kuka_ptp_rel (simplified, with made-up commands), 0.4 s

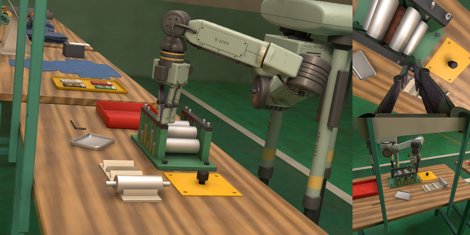R joints -77 106 72 109 69 101 116, 638 146 134, 0 1 -100, -46 89 0, 14. Torso joints 617. Base. Camera 1220 1562 474, -39 -90 -22, -92 37 13

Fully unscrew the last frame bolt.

PTP_REL {A1 0.75, A2 -2.32, A3 -1.26, A4 0.06, A5 1.49, A6 1.99, A7 43.14}
GRIP(13.5)
SET_torso({t1 1.7})
